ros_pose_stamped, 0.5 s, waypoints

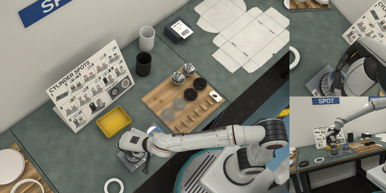R 508 351 87, 0 1 -100, 97 23 0, 0, tips 24 52 154, 26 79 157, 9 64 89, -14 60 79, -31 59 72. Base. Camera 214 678 1566, 26 -36 -89, -76 -65 4
pose: {position: {x: 0.5082, y: 0.3513, z: 0.0870}, orientation: {x: -0.619, y: -0.786, z: -0.003, w: 0.005}}
gripper: {position: 0.0000}
thumb: {thumb_x: 0.0244, thumb_y: 0.0519, thumb_z: 0.1539}
index: {index_x: 0.0259, index_y: 0.0794, index_z: 0.1567}
middle: {middle_x: 0.0094, middle_y: 0.0640, middle_z: 0.0885}
ring: {ring_x: -0.0141, ring_y: 0.0601, ring_z: 0.0793}
little: {little_x: -0.0311, little_y: 0.0595, little_z: 0.0719}
base: {forward: 0.0000, left: 0.0000, turn_left: 0.000}

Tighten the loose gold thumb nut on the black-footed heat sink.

pose: {position: {x: 0.5056, y: 0.3518, z: 0.0863}, orientation: {x: -0.869, y: -0.495, z: -0.001, w: 0.000}}
gripper: {position: 0.0004}
thumb: {thumb_x: 0.0255, thumb_y: 0.0593, thumb_z: 0.1507}
index: {index_x: 0.0278, index_y: 0.0705, index_z: 0.1523}
middle: {middle_x: 0.0094, middle_y: 0.0633, middle_z: 0.0888}
ring: {ring_x: -0.0145, ring_y: 0.0598, ring_z: 0.0793}
little: {little_x: -0.0304, little_y: 0.0592, little_z: 0.0723}
